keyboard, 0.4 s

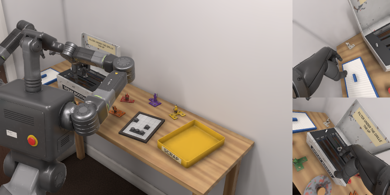R -341 949 1683, 0 100 0, 29 0 96, 59, tips 15 10 125, 23 83 126, 6 84 126, -10 40 66, -21 40 59. L -561 934 1909, 0 100 0, -52 0 -86, 23, tips 15 -20 124, 15 -73 125, 7 -43 74, -10 -40 66, -21 -39 59. Base. Camera 1087, 0 54 84, 100 -1 0

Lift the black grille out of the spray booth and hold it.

R> d10 f2 w56 e16 x1
